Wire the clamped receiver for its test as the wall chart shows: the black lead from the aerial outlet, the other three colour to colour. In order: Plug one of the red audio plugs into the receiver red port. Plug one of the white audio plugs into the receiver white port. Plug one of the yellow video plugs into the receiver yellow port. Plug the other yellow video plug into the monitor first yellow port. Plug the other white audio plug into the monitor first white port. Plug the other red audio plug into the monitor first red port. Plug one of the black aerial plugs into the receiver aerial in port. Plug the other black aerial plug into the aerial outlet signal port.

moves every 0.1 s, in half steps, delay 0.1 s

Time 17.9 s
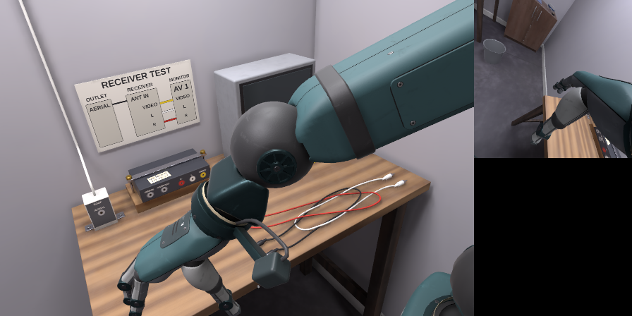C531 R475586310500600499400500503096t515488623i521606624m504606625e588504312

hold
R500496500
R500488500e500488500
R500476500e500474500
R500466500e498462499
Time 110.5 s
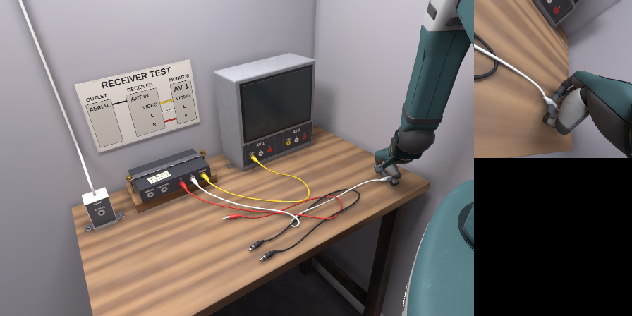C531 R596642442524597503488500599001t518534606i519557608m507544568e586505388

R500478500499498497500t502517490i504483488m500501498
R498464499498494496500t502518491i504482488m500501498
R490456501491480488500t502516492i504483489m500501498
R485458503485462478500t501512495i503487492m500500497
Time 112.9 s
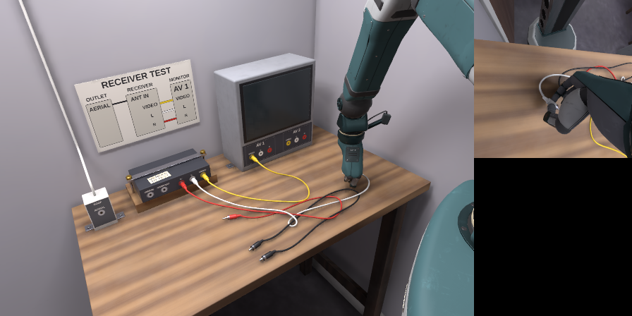C531 R568637444513580559483560422000t518536606i519556608m507545563e566503389

R491506500
hold
Rt501509496i502491495m500500501
hold
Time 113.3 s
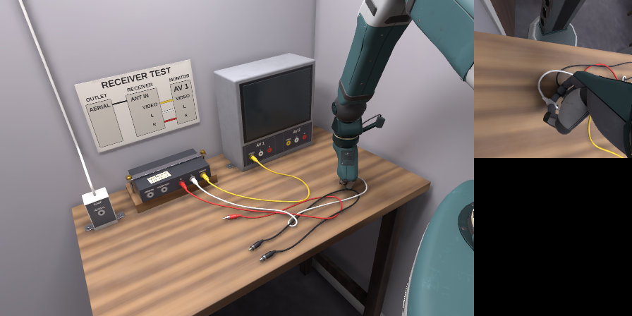C531 R566639444512580559484560422000t518535606i519556608m507545562e565505389

hold
hold
Rt501505498i501495496m500499503
Rt500498500i499503498m500498507
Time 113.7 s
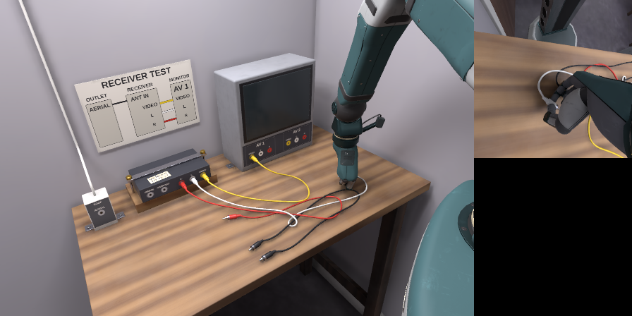C531 R566638444512580559484560422000t518536606i519556609m507545563e565505389

Rt500494500i499509499m499500508
Rt499493501i498510500m499499508
Rt499493501i498510501
Rt500497500i498509501
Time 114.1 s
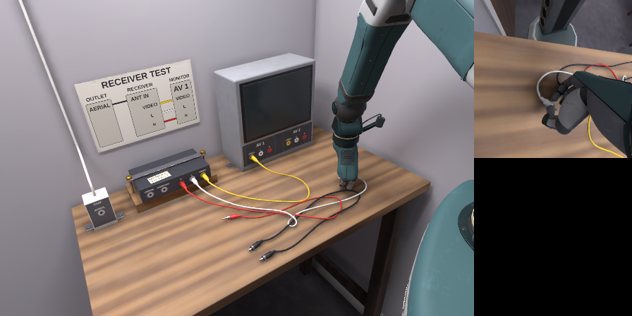C531 R566638444512580559484560422007t518530606i518561606m506544571e565504389

Ri498509502m500500501
hold
R499504493500498500500i498508502
R498502487i498508502
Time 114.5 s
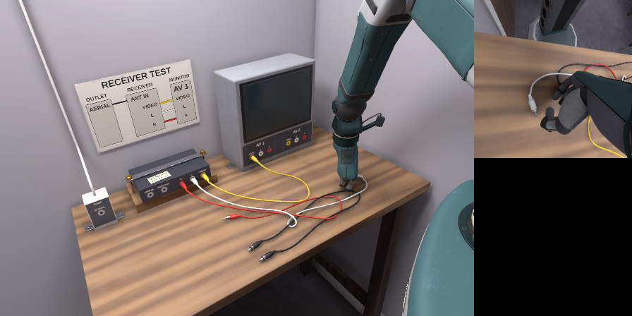C531 R566638444512580559484560422011t517527606i518564606m506543574e565504389

R496494482i499508503
R497482477i499507503
R496466479504510500500
R497456485508524502500i500497499
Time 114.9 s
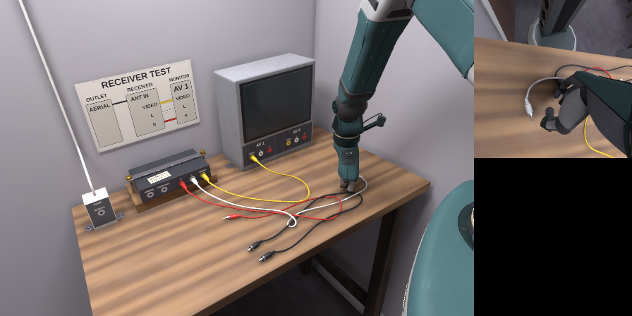C531 R566637442511580559485560421015t518528606i517571608m506543574e565501387

R500466488512550502500i501494498
R501484494517574507500
R503496499521588512500
R503500499521594516500
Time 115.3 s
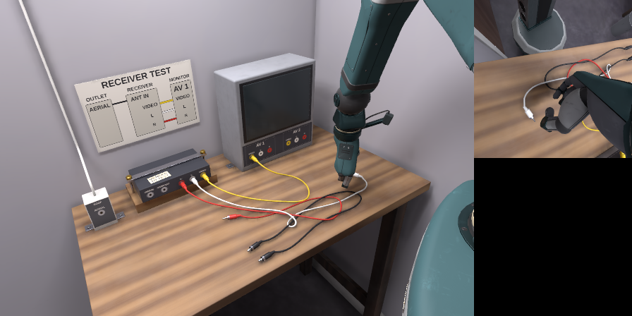C531 R566629438530575558458566437013t518527606i517567608m506543574e564494383

R505502498520598521500i500499500
R506502501522600526500
R506500501523600529500
R508500502521598532500
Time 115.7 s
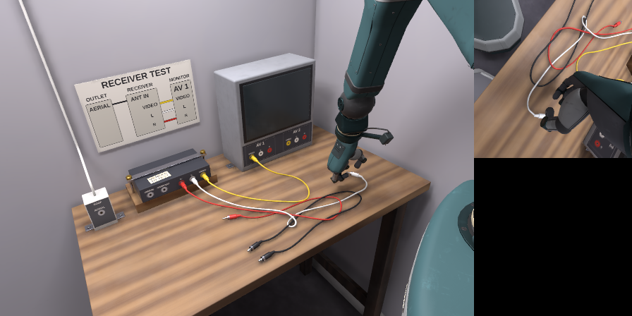C531 R568629438556574538422562494013t518528606i518566607m506543574e565493383

R509500500520598537500
R511498501522598542500
R514498499523598545500
R515498497522596550500
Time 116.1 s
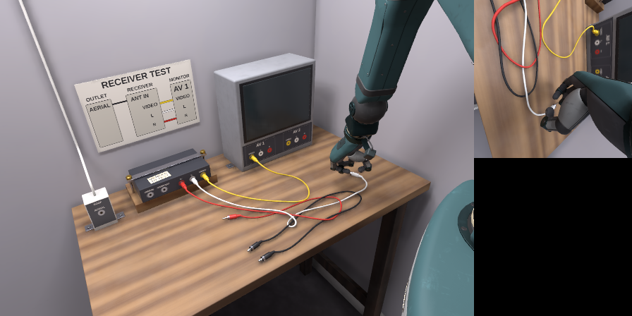C531 R570630437551586509429536560013t518528606i518566607m506543574e568492382

R516500495523594552500
R518502496524590555500
R519502495526588559500
R521502491527586561500
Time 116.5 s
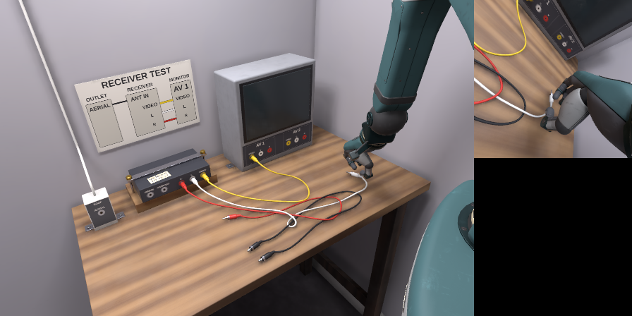C531 R573630436517599500480503598013t518527606i518566607m506543574e573492382

R520504489528584564500
R520506489529580567500
R518508489529572567500
R518508489528564564500
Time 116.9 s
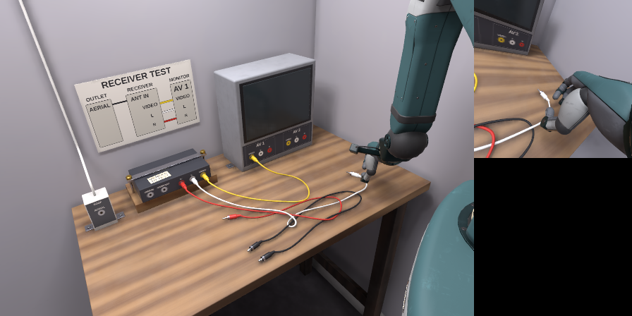C531 R575630435475594523543489590013t518527606i518566607m506543574e578497385

R512506491522546550500
R508506493515530534500
R505504496509514517500
hold
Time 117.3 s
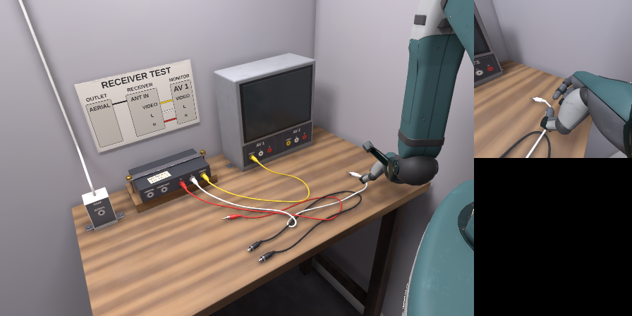C531 R577631434456575550574499567013t518527606i518566607m506543574e581506389

R502500501500500500500
hold
hold
R498502512
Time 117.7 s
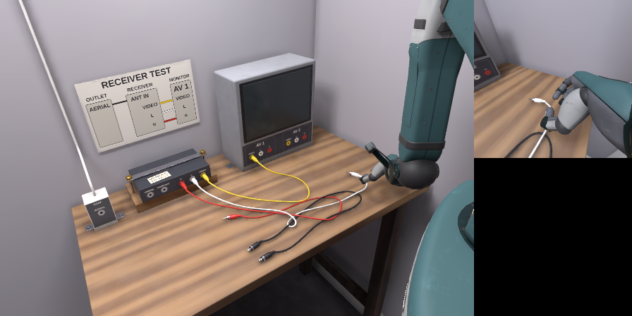C531 R577631434455573552576500565013t518527606i518566607m506543574e581507390

R493504528500498500500
R489508547500496500500
R486512561500496500500
R486522557500496500500
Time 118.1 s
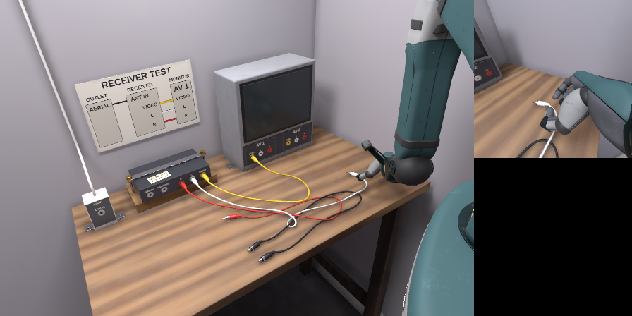C531 R576632440455573551575500567013t518527606i518566607m506543574e580508390

R489528544
R495534525500498500500
R500536509
R502528501
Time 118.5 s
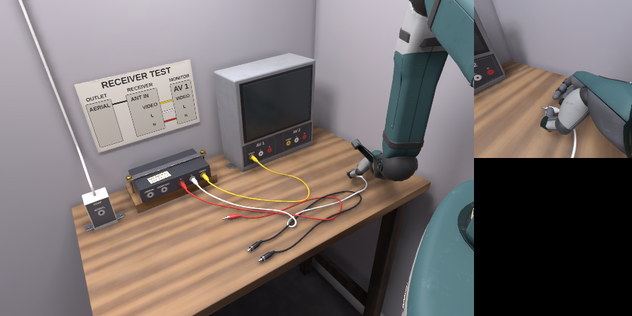C531 R573638449453573550573500568013t518527606i518566607m506543574e578514393

R501518498
hold
hold
hold
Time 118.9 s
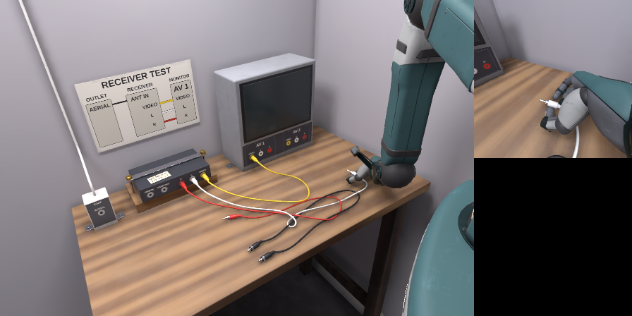C531 R574642449453573550573500568013t518527606i518566607m506543573e578518394

Rm500500502
R500502500
Rt500504500i500496500
Rt500505500i500495500m500500501
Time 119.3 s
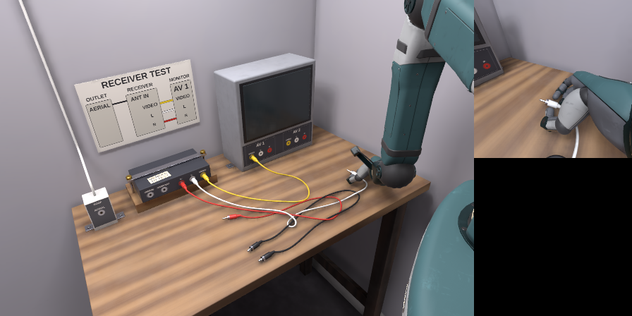C531 R574642449453573550573500568012t518527606i518566607m506543574e578518394

R500500500
Ri501495500
Ri501495500
Rt500502500i501495500
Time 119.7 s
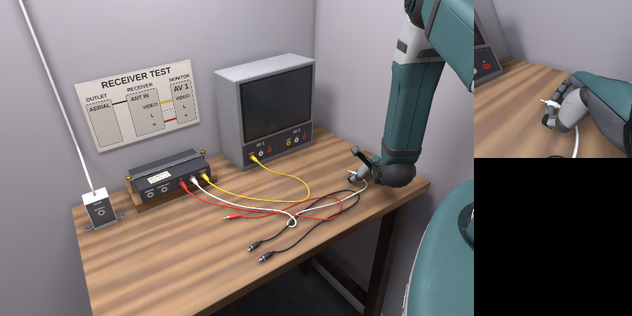C531 R574642449453573550573500568005t518532606i518561608m506543574e578518394

Rt500503500i500495500
Rt500501500i500499500
Rt500500499i500498498m500500499
Rt501502498i501497497m500500497
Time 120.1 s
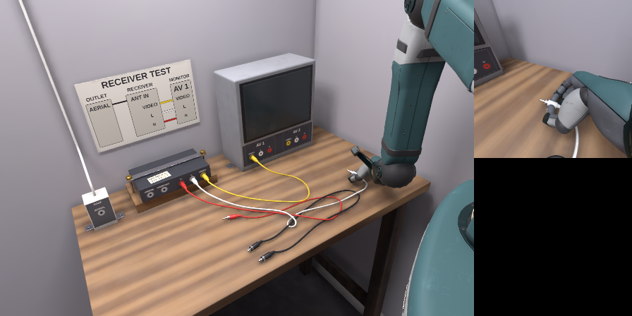C531 R574642449453573550573500568002t518534606i518557608m506543574e578518394

hold
Rt500503499i500497499m500500497
Rm500500497
Rt499501500i500498500m500500497
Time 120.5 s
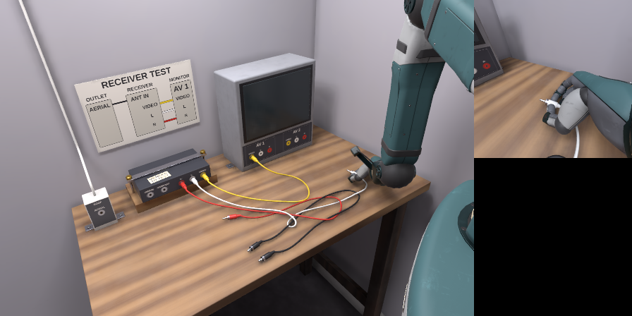C531 R574642449453573550573500568001t518534606i519557607m506543571e578518394

Rt500501500
Rm500501499
hold
hold
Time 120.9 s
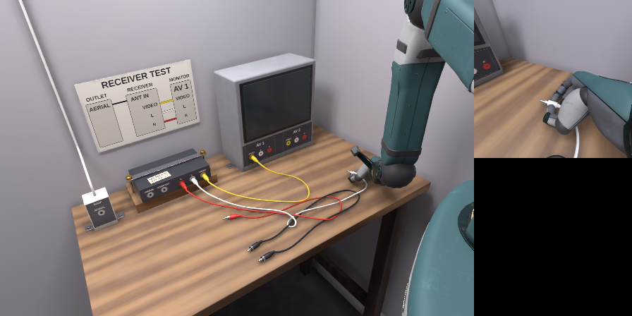C531 R574642449453573550573500568001t518534606i518557608m506543568e578518394

Rt500502499i501497499
Rt500505497i501494497
R500496500t501508496i502492495m500500498
R500490500m500500497
R500474500t501509496i502491496
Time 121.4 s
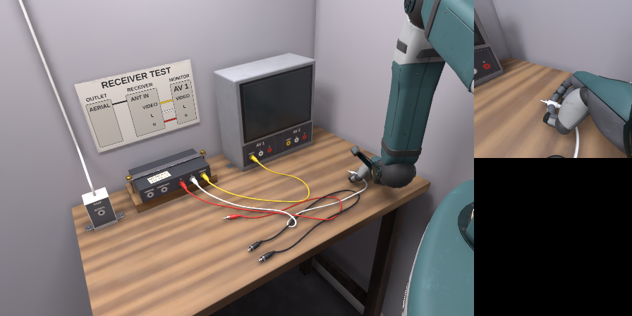C531 R574641449453573550573500568001t518534606i519556608m506544567e578517394

R496456500499500502500m500501497
R482446504496500507500
R459448507491500511500i499492495
R427466511484500521500
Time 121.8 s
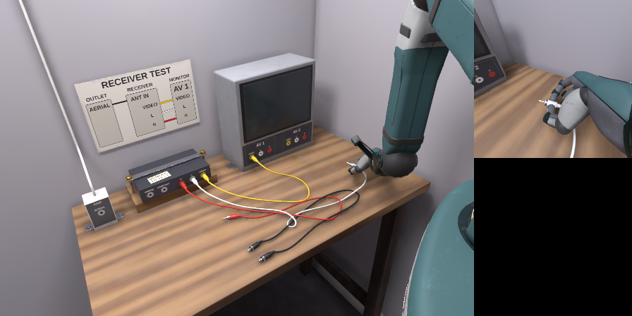C531 R573635449453573550573501568001t518534606i521556608m506545564e577509391

R399484516477502528500
R380494521472506530500t502510495i502491495
R373498522470508529500t502512494i502489494
R371500521468510528500t502514492i503488492
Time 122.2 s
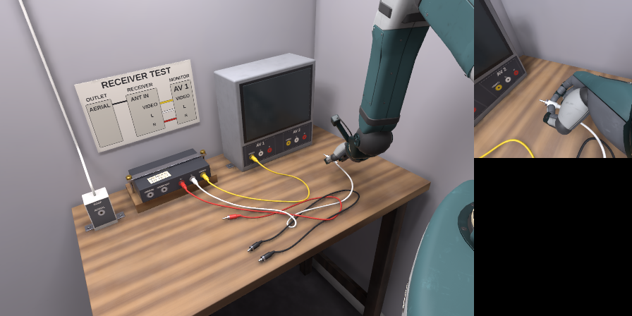C531 R556629452441570541572522565001t517534606i519555608m506545563e566502388

R372500519467510522500t502516491i502486491
R378500520469512519500t502517490i501484489
R389504522472512514500t503518489i504483488
R414510525479508509500
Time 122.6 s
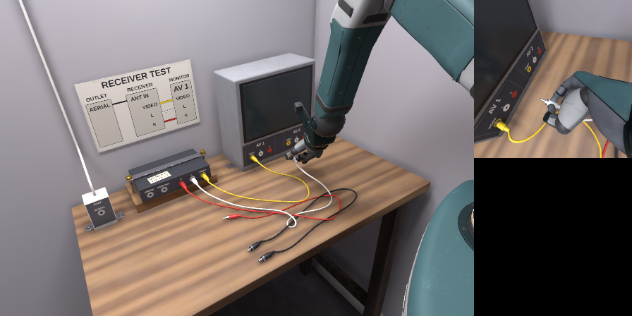C531 R528629457431566530570550551000t518535606i519555608m506545563e552502386

R441514526488504505500t502518489
R468514521
R485510514t502516490i504484489
Rt501515492i503486491m500500499
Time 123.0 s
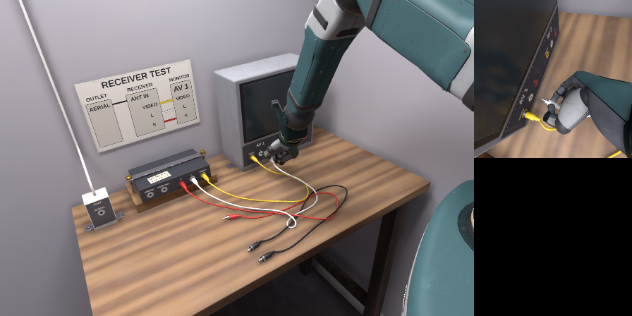C531 R511631462429565525569560540000t518535606i519555608m506545563e546509387

R499502502t501511495i502489494
Rt501508496i502492495
hold
hold
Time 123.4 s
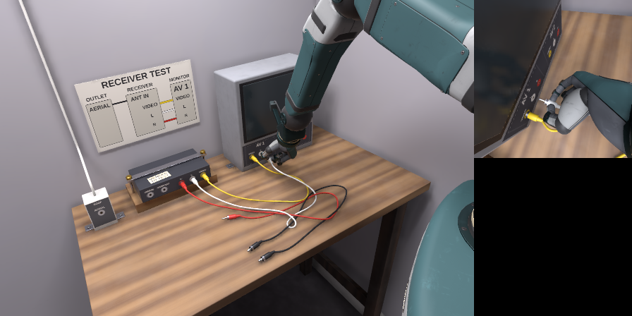C531 R511632463429565525569560540001t518535606i521556608m506545562e545510387

hold
R497500505491494495500
R496500511484490488500
R496500511486492492500
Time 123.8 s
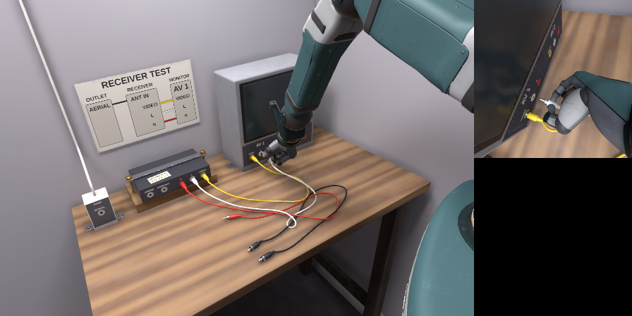C531 R510632463429567523569560540001t518535606i520556608m506545562e545510387

R495498509493496496500
R496498507
R496498507
R497500505
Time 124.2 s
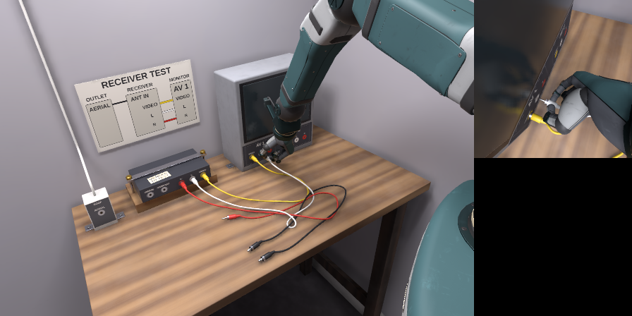C531 R509632465431571515570560539001t518535606i520556608m506545562e545512388

R497500505
R498500503
hold
Rt502510494i501490494
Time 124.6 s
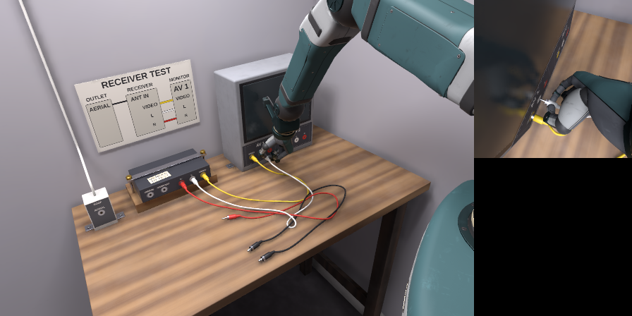C531 R509632466431571515570560538001t518535606i520556608m506545562e545513388

Rt502512493i501488493
Rt503515491i502486491
Rt503517490i502484489
R498500503t503519489i503483488
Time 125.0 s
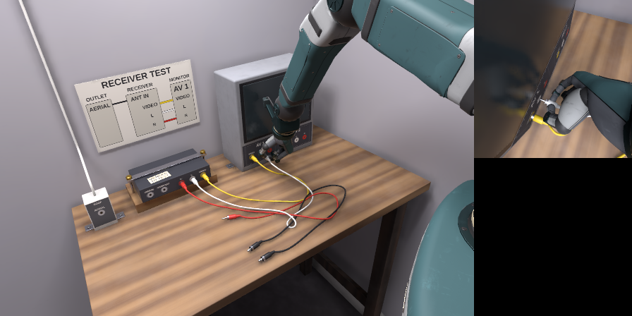C531 R509632466431571515570560539000t518535606i520556608m506545562e545513388

R498500503t502516490i503485490
R497500505t503518489i504483488
hold
hold
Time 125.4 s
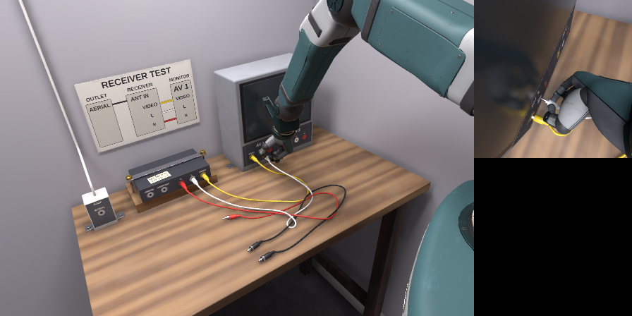C531 R509632466431571515570560538000t518535606i519555608m506545562e545513388

hold
hold
hold
R501498498
R505498491
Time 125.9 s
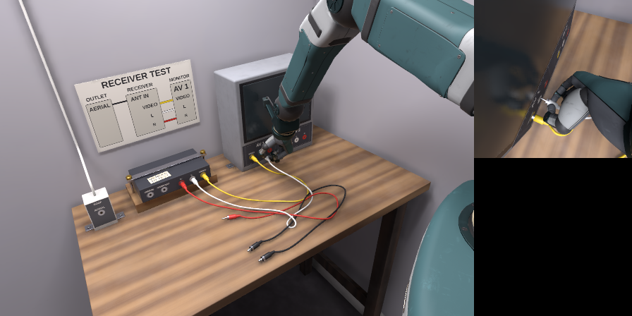C531 R509632466431571515570560539000t518535606i519555608m506545562e545513388

R508500486t502516491i503484490
R509500484t501512494i502488493
R506500490t501508496i502492495m500500499
hold
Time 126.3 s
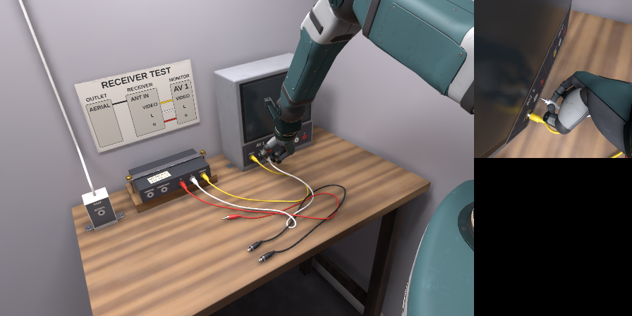C531 R510632464431571515570560539000t518535606i519555608m506545562e545511388

Rm500500501
Rm500500501
hold
R498502503497496498500
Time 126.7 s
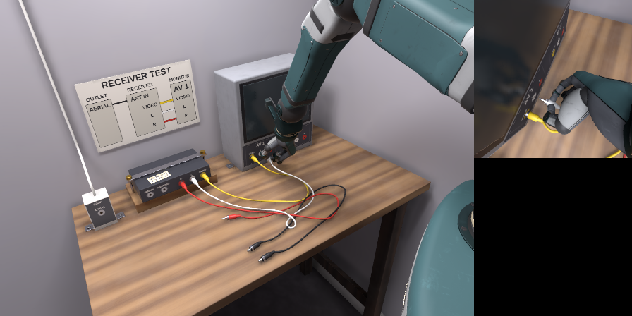C531 R510632464431571515570560539000t518535606i521556608m506545562e545511388

R495502504494494494500
R494502506493494496500
R496500507
R496500507
